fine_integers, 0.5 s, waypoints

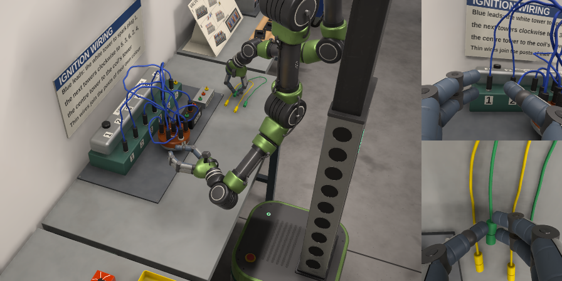R 380 -257 21, -4 -1 -100, -100 -9 4, 5, tips 0 -12 145, 12 9 147, -12 10 147. L 395 317 162, 98 -10 16, -10 -99 0, 28, tips 0 23 146, 12 -22 147, -12 -22 147. Base. Camera -206 1464 1420, 28 -68 -68, -93 -38 0
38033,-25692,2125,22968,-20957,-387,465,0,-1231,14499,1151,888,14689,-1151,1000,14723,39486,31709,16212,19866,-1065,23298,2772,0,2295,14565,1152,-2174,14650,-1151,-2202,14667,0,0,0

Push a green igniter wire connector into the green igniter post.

38047,-25893,3708,22959,-21010,-402,0,0,-390,14169,1152,149,14389,-1152,207,14359,39465,31743,16195,19785,-1057,23252,2738,0,2287,14569,1152,-2114,14643,-1151,-2199,14665,-2,-17,1
